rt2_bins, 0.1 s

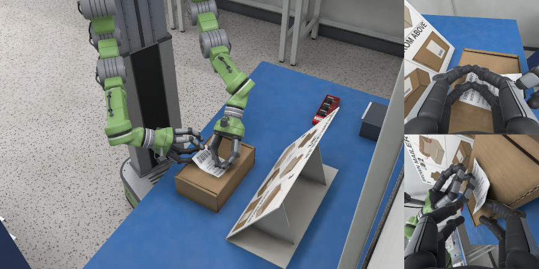R 580 -151 126, 41 81 -42, -20 -37 -91, 34, tips 18 -22 147, 18 27 146, -18 22 147, -18 -23 147. L 669 -123 112, 45 -63 -63, -84 -55 -5, 0, tips 19 7 146, 18 -6 146, -18 -6 146, -18 6 146. Base. Camera 1448 -646 1180, -61 36 -71, 55 83 -5

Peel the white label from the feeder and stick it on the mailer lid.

0 128 128 128 128 128 128 177 128 128 128 128 128 128 128 128 128 128 128 128 128 128 128 128 128 128 254 128 128 128 128 128 128 128 128 128 128 128 128 128 128 128
